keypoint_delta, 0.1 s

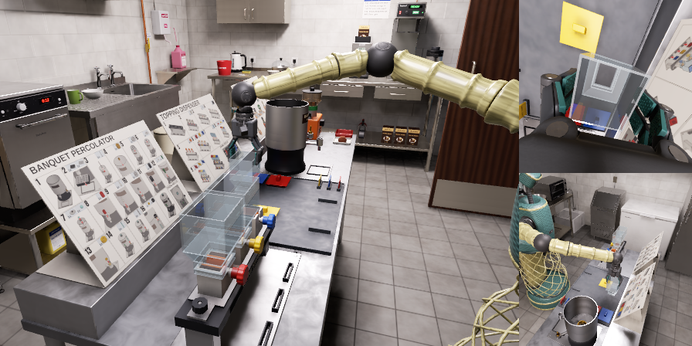R -51 437 1204, 0 100 1, -96 0 29, 88. Base. Camera 614, 0 38 93, 100 0 0

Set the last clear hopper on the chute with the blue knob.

R503477455490499501512500494 B500500500
